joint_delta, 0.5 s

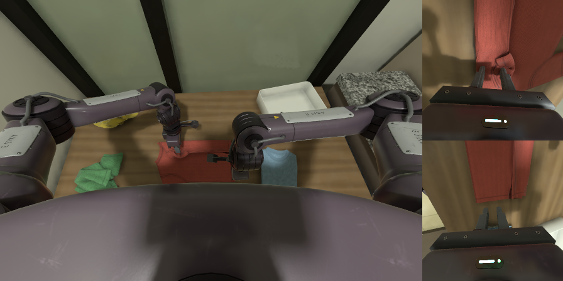R joints 67 32 -100 126 -84 -41 92, 309 -87 120, 21 1 -98, 98 3 21, 18. L joints 63 31 -95 81 -73 -13 50, 425 148 24, -15 -1 -99, -99 -3 15, 34. Torso joints 815. Base. Head 0 64. Camera 118 0 724, 43 0 -90, 0 -100 0

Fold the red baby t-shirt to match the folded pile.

L496492498488499501502493 B500500500
